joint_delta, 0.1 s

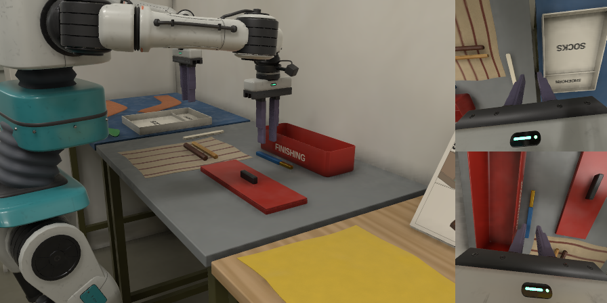R joints 84 28 -92 73 -93 84 -38, 557 -177 67, 0 0 -100, -99 13 0, 27. L joints 103 30 -114 69 -73 78 28, 574 227 122, -1 0 -100, 12 99 0, 34. Torso joints 361. Base. Camera -275 -1025 408, 60 74 -31, 77 -63 -1

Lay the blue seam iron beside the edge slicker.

R496498499496498496498500 L500499500500499500499500 B500500500
